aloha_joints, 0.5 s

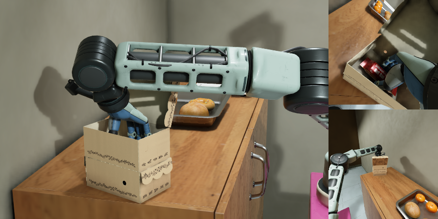R joints 102 -62 100 65 34 110 120, 762 377 82, 4 10 -99, -37 -92 -11, 35, tips 13 14 105, 18 62 105, 4 62 105, -11 60 103, -24 59 92. Camera 405 1366 462, 25 -93 -27, -97 -26 -1
[1.787, -1.075, 1.745, 1.138, 0.588, 1.925, 2.097, 0.44, 0.013, 0.014, 0.105, 0.018, 0.062, 0.105, 0.004, 0.062, 0.105, -0.011, 0.060, 0.103, -0.024, 0.059, 0.092]

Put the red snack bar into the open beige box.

[1.797, -1.057, 1.729, 1.099, 0.576, 1.962, 2.096, 0.46, 0.013, 0.013, 0.105, 0.018, 0.063, 0.105, 0.004, 0.063, 0.105, -0.011, 0.061, 0.103, -0.024, 0.059, 0.092]
